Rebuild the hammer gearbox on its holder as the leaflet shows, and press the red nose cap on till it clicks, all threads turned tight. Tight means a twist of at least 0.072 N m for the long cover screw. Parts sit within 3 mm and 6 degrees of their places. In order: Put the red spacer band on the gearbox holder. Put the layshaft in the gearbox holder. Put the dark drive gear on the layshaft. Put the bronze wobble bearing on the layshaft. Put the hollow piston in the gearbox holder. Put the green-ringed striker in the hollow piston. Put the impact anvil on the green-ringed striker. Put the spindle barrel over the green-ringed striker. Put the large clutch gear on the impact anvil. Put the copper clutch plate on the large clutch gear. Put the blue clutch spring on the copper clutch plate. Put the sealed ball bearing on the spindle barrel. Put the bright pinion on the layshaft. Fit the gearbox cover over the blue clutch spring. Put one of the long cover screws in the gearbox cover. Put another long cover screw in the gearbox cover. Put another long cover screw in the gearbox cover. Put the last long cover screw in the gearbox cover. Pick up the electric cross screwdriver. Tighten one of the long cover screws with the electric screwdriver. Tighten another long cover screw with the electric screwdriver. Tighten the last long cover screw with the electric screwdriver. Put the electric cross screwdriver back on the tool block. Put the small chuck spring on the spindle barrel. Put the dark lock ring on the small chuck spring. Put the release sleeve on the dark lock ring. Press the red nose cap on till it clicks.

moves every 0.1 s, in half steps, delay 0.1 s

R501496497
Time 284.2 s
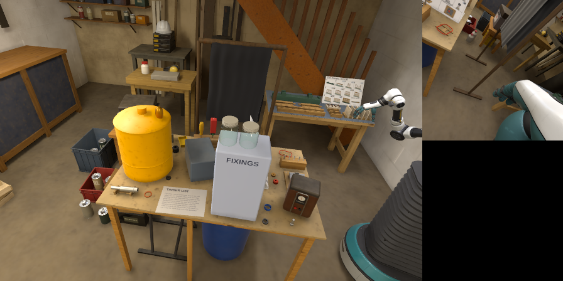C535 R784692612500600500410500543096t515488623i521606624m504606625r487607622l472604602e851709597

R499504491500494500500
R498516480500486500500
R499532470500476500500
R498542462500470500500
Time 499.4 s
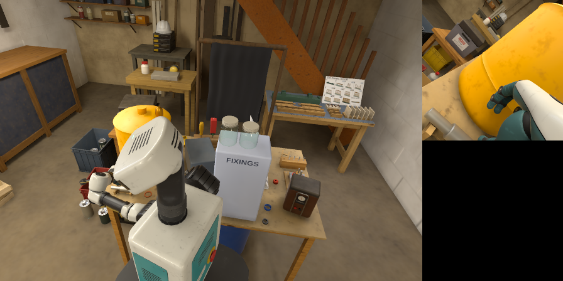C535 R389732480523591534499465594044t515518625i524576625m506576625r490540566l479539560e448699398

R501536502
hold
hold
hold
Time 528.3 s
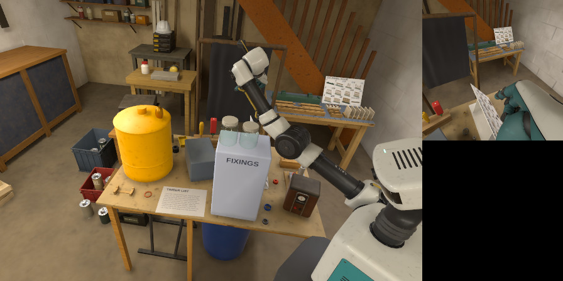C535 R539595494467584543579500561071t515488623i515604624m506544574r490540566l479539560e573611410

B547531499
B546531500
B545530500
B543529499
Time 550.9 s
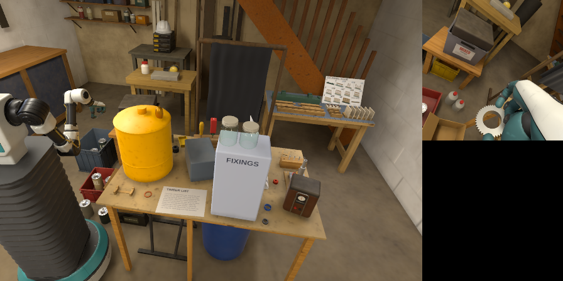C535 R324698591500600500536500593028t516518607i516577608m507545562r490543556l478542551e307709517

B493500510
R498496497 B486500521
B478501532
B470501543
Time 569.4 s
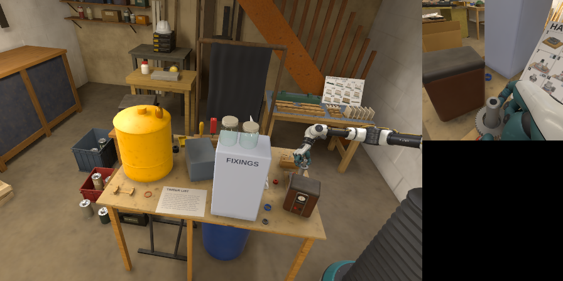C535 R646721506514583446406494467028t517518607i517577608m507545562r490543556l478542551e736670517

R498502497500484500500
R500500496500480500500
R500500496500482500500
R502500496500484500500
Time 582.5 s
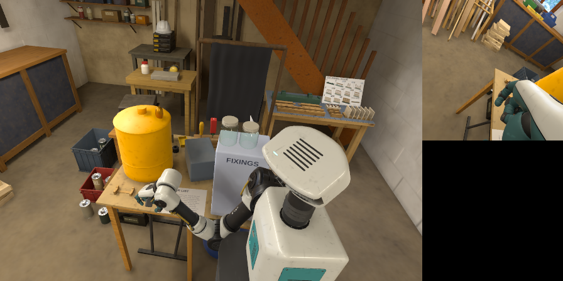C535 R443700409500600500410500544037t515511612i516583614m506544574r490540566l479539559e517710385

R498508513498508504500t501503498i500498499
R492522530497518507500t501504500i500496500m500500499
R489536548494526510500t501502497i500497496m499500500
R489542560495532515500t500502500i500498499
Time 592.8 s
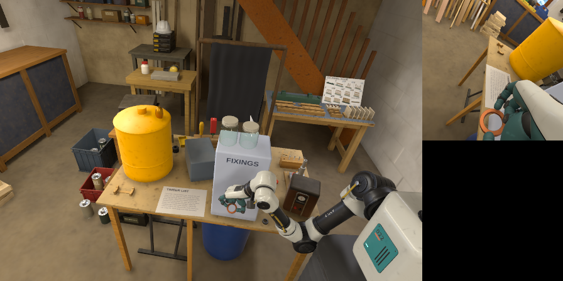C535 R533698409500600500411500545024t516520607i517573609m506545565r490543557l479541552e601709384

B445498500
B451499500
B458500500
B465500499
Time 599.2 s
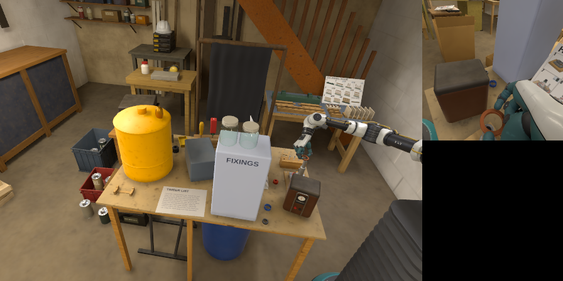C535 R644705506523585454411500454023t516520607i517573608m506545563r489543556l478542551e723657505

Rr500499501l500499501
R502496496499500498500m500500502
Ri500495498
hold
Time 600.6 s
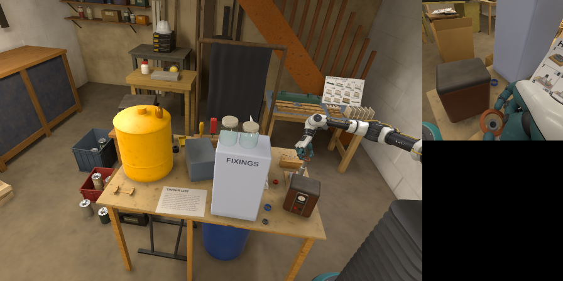C535 R646707506523584451410499456024t516520607i516573608m506545565r490542557l478541552e726655505

R502502496504500507500
R503512498503500505500
R502524496500500504500
R502536496
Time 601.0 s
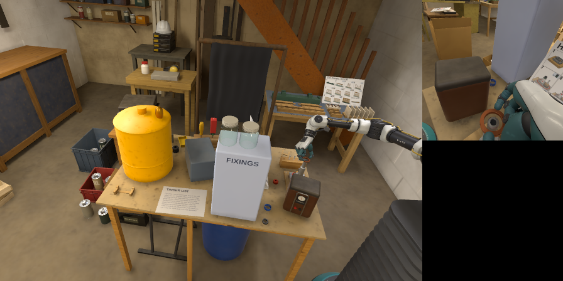C535 R646709506519587454410496456024t516520607i516573608m506545565r490542557l478541552e728652506

R502544496
R501544497
R501538497
R502524499503492501500
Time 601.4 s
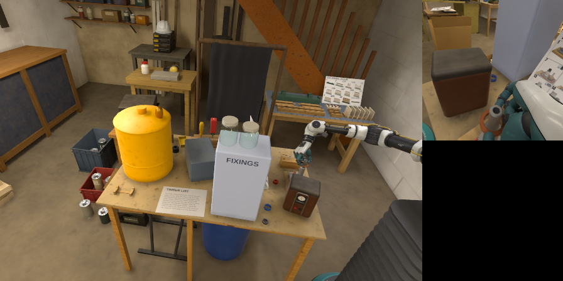C535 R646718506518586453410495456024t516520607i516573608m506545565r490542557l478541552e727660504

R501510497503484501500
R501502497502482499500
R500502496500482500500
R501500497500480500500
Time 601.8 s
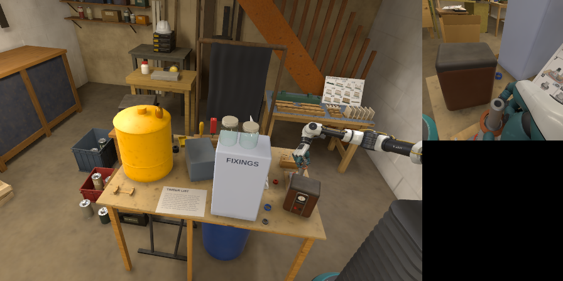C535 R646721506523587456415496447024t516520607i516573608m506545565r490542557l478541552e722667501

R501500497500480500500
R501500497502480499500
R500500496502480499500
R501502495500482500500
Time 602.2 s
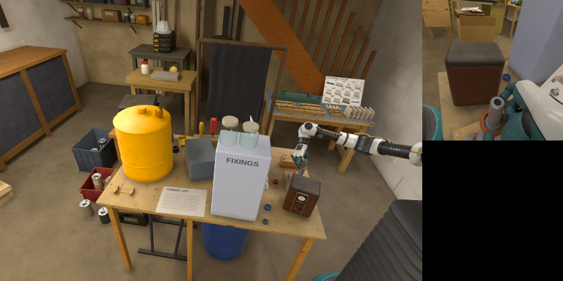C535 R646722506529587460424496436024t517520607i516573608m506545565r490542557l478541552e714671497

R502502496500482500500r500500501
R502500496l501500501
hold
hold
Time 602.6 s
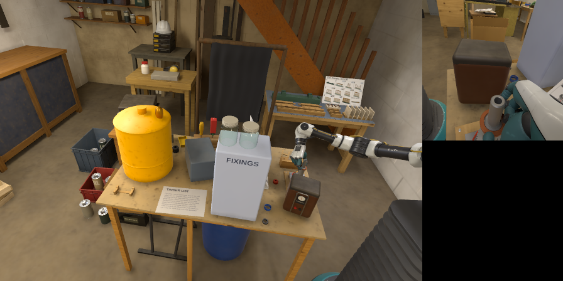C535 R646723506533587463430496428024t517520607i516573608m506545565r490542558l478541553e707673494

hold
hold
hold
R503494498
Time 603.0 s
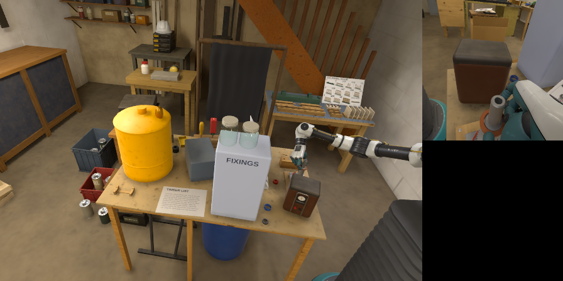C535 R646723506533587463430496428024t517520607i516573608m506545565r490542558l478541553e707673494

R503494498500498500500
hold
R502496496500500500500
R502496496
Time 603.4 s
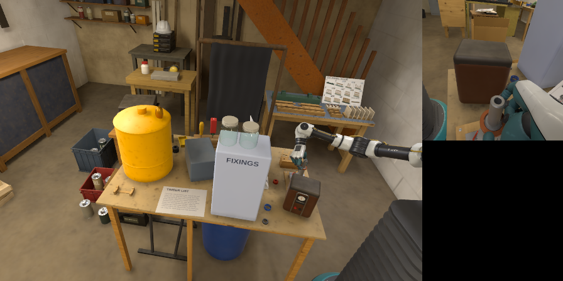C535 R646723506533587463431496428024t517520607i516573608m506545565r490542558l478541553e706673494

R502498496
R502508496
R502522496
R502532496
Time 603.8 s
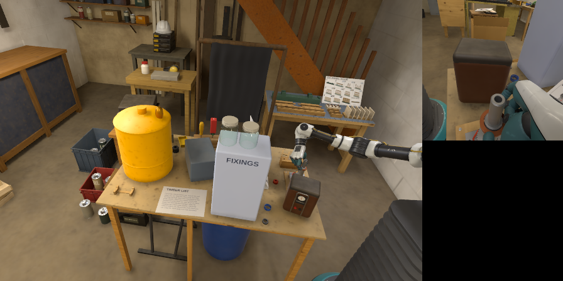C535 R646725506533587463431496428024t517520607i516573608m506545565r490542558l478541553e706674493

R502532496
R502532496
R504532495t499505498r500500499
R503532498t499506498i501494498m500500499l500501499
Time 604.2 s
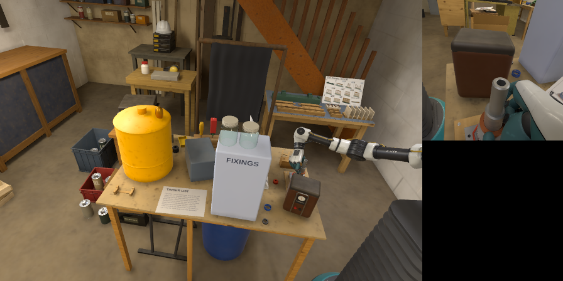C535 R646732506533587463431496428024t517520607i516573608m506545565r490542558l478541553e702676490

R503528498i501493498r500501498
R502514496t500506498m500500498l500501499
Rl500500499
Rt500505498i501494498
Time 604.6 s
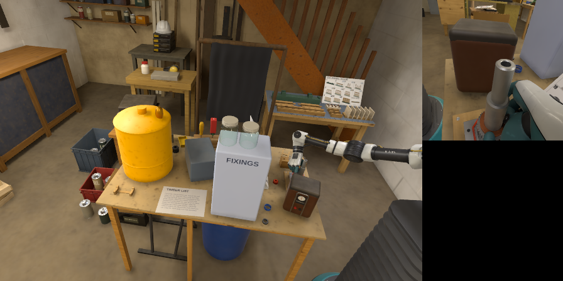C535 R646738506533586462431496428023t516520607i516573608m506545563r490543557l478542552e696675487

Rt500504499i501495499m500500501
Rr500500501l501500501
Rm500500502r500499501
Rl501499501
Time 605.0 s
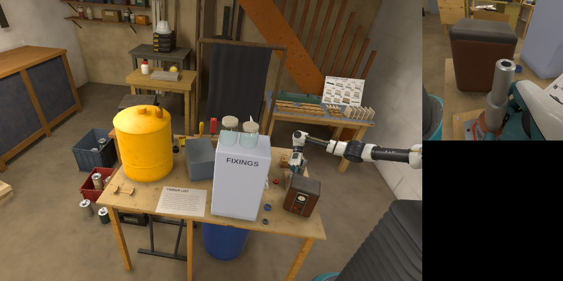C535 R646738506533587463431496428023t516520607i517573609m506545564r490543557l478542552e697675487

R504494495
hold
hold
Rt500503499i500496499
R502494496t500501500i500499500
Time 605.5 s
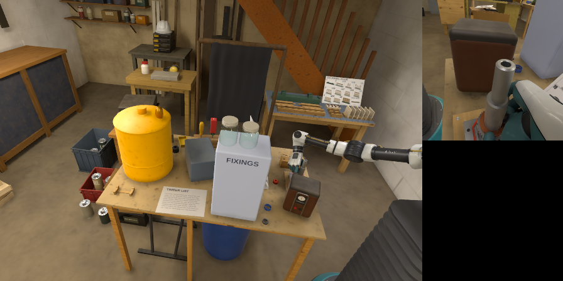C535 R646738506533587463431496428023t516520607i517573609m506545565r490542558l478541552e697676488

R500494500t500499500i500501500
R497490502t499497500i500503500
R497476499t499494501i499506500
R499458498t499495502i499506501m500499504r500498503l500500502
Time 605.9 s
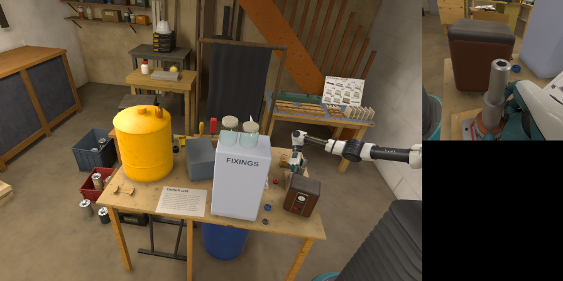C535 R645737507533587463431495428026t515519607i517575609m506545565r490542558l478541552e693673487

R503436498t500497501m500499507r500497504l500499503
R502418496i500501500m500499507r500499506
R506412494m500500505
R504412495r500501503l500500502
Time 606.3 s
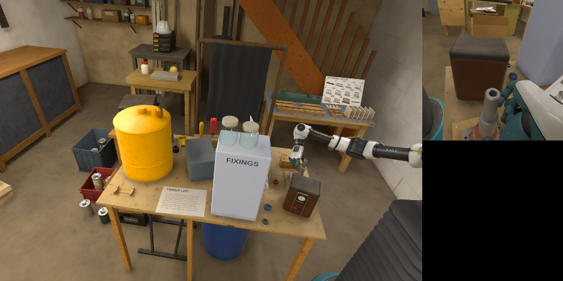C535 R645724508533587463431496428032t515515608i516580609m506543572r490540563l478540555e701673491

R502412496r500500502
R502414496m500500501r500500502
R502422496l501500502
R502436496
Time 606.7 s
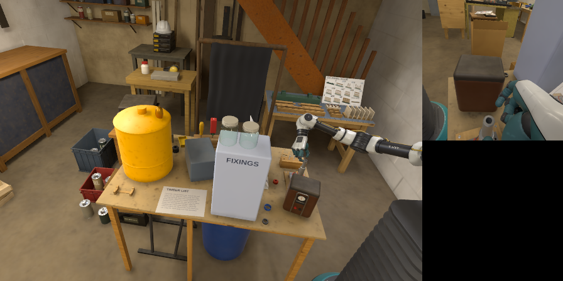C535 R645706507533587463431496428032t515515608i516580609m506544574r490540566l478540557e708668497

R502462496
Rl500500501
hold
Rl500499501
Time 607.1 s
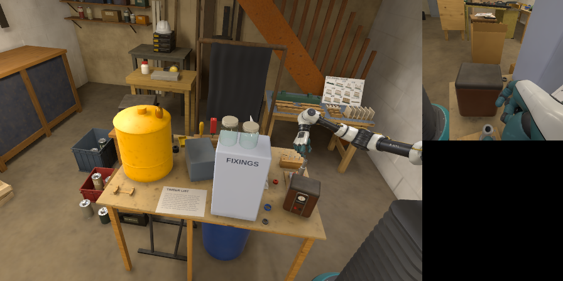C535 R645700507533587463431496428032t515515608i516580609m506544574r490540566l479540559e709665499

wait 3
R501496497
hold
R501498497
hold
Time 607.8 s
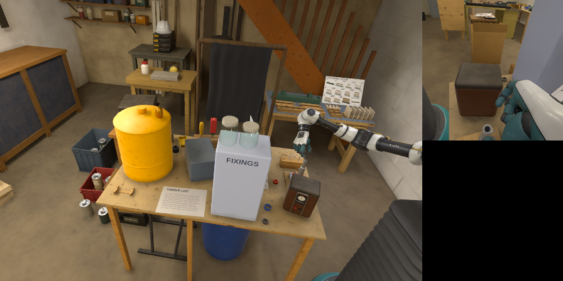C535 R645700507533587463431496428032t515515608i516580609m506544574r490540566l478539560e709665499

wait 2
Rt500499502i499501502
Rt501495508i498506509
Rt503487514i499516514
Rt500479513i500520512
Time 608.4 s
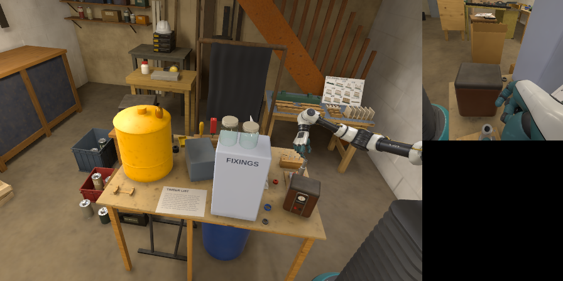C535 R645700507533587463431496428038t516511613i514585616m506544574r490540566l478539560e708665499

Rt498481507i501515505
Rt500488501i501508500
Rt499494499
hold
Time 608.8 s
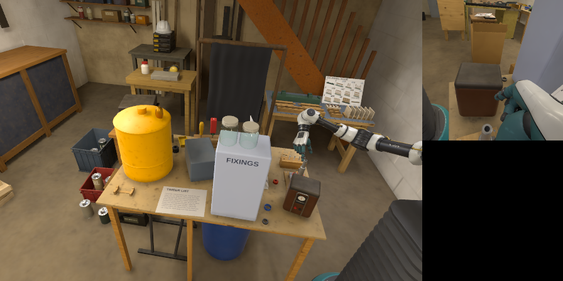C535 R645700507533587463431496428068t516490624i515603625m506544574r490540566l478539560e708665499

hold
hold
B501501499
B502506495
B505512490
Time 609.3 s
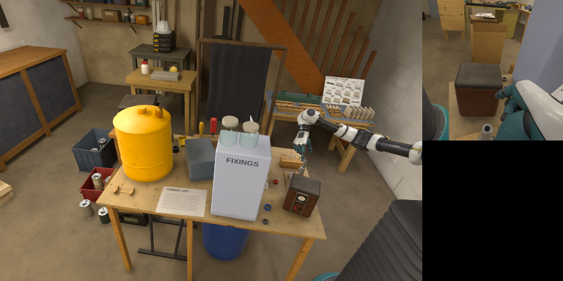C535 R645700508533587463430496428072t515488623i515605624m506544574r490540566l478539560e708665498

B508519485
B511525480
B514531475
B517537470
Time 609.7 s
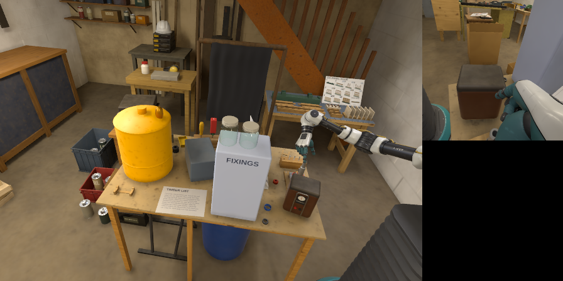C535 R648700503531587461427496432072t515488623i515605624m506544574r490540566l478539560e710665492

B519542465
B522547461
B524550458
B526555455
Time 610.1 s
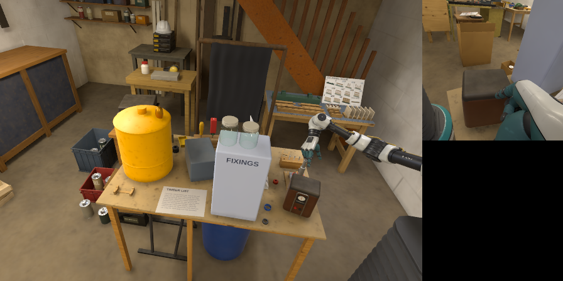C535 R652700493527587458420496440072t515488623i515605624m506544574r490540566l478539560e713665477

B527558452
B529561449
B530562448
B531565447
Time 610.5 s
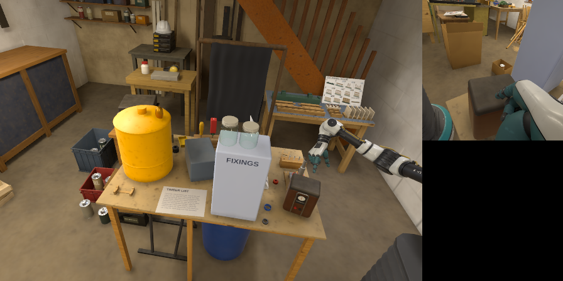C535 R656700479520587455412496452072t515488623i515605624m506544574r490540566l478539560e714665455

B532567445
B532565445
B532566444
B531564447
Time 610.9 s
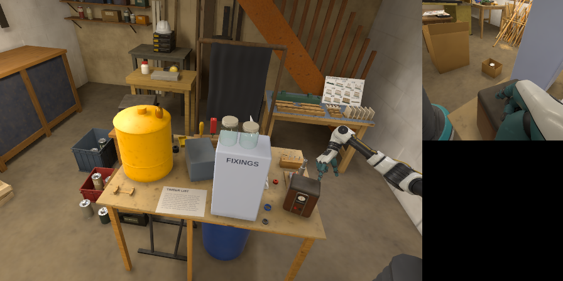C535 R658700463512587452405496468072t515488623i515605624m506544574r490540566l478539560e711665430

B531563448
B530562449
B528559451
B526556454
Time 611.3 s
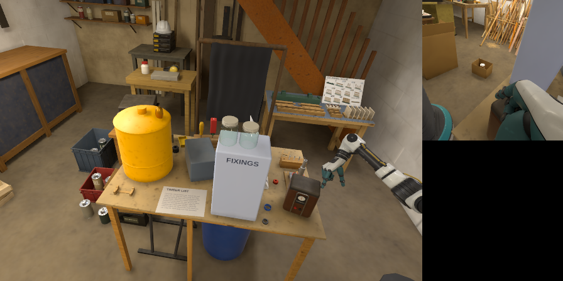C535 R657700449505587450402496483072t515488623i515605624m506544574r490540566l478539560e704665407

B524552457
B522548460
B520542464
B518538468
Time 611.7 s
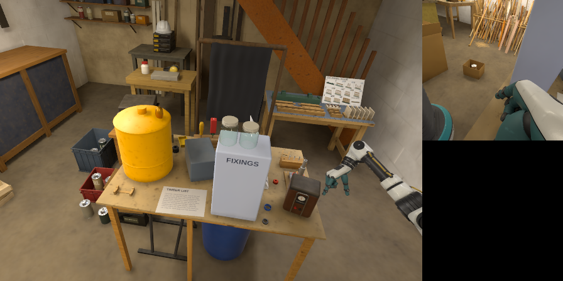C535 R655700436499587450400496495072t515488623i515605624m506544574r490540566l478539560e696665388

B515533473
B512527478
B509521483
B506514488
